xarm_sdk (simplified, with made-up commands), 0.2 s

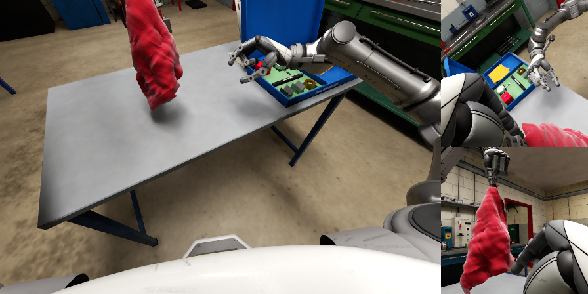R 584 -127 1007, -16 83 -53, 62 50 60, 27, tips 14 21 134, 17 81 135, 7 47 80, -11 43 71. L 652 122 1245, -5 3 -100, -17 99 4, 0, tips 17 -43 135, 18 -57 136, 7 -48 68, -11 -46 60. Base. Head -8 54. Camera 128 -11 1270, 58 -8 -81, -14 -99 0
right.set_servo_cartesian([584.0, -126.7, 1007.2, 131.5, -36.8, 163.1])
right.set_gripper_position(222)
right.move_thumb(13.7, 20.6, 133.9)
right.move_index(16.7, 80.6, 135.3)
right.move_middle(6.6, 47.2, 80.3)
right.move_ring(-10.8, 43.5, 71.2)
left.set_servo_cartesian([652.0, 121.6, 1244.8, 178.0, -2.4, -170.3])
left.set_gripper_position(0)
left.move_thumb(17.3, -43.3, 135.1)
left.move_index(17.6, -57.2, 136.1)
left.move_middle(7.1, -48.4, 68.0)
left.move_ring(-10.7, -46.2, 60.2)
base.move(0.0, 0.0, 0.0)
head.move(-7.8, 53.9)

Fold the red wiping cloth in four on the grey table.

right.set_servo_cartesian([581.0, -122.8, 1010.3, 135.1, -47.5, 157.2])
right.move_thumb(14.1, 21.1, 133.9)
right.move_index(16.6, 80.2, 135.3)
right.move_middle(6.6, 47.2, 80.4)
right.move_ring(-10.7, 43.3, 70.7)
left.set_servo_cartesian([642.2, 103.7, 1248.3, 177.0, -1.7, -179.8])
left.move_thumb(22.2, -82.1, 115.1)
left.move_index(25.7, -19.1, 115.1)
left.move_middle(7.1, -48.1, 68.0)
left.move_ring(-10.7, -45.8, 60.4)
head.move(-7.9, 53.8)
